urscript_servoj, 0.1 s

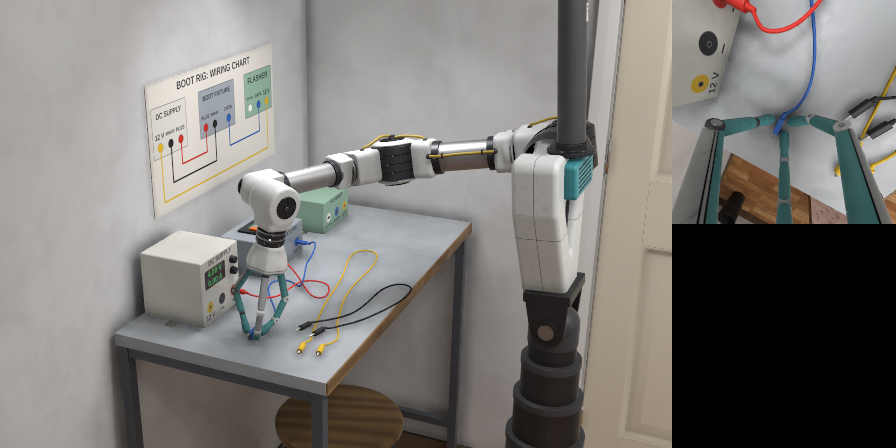R joints 84 -2 -84 65 -107 83 67, 573 213 11, 14 10 -99, -99 2 -14, 21, tips 0 -23 199, 12 6 197, -12 8 199. Torso joints 303. Base. Camera -356 1669 914, 42 -83 -36, -89 -45 -1
servoj([1.4625, -0.0381, -1.4691, 1.1352, -1.8717, 1.4464, 1.1758])
rq_move(225)
set_thumb([0.000, -0.023, 0.199])
set_index([0.012, 0.006, 0.197])
set_middle([-0.012, 0.008, 0.199])
set_torso([0.303])
set_base([0.000, 0.000, 0.0000])

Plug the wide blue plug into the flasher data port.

servoj([1.4607, -0.0350, -1.4671, 1.1348, -1.8696, 1.4439, 1.1722])
rq_move(208)
set_thumb([0.000, -0.022, 0.200])
set_index([0.022, 0.014, 0.200])
set_middle([-0.018, 0.010, 0.199])
set_base([0.000, 0.000, -0.0003])
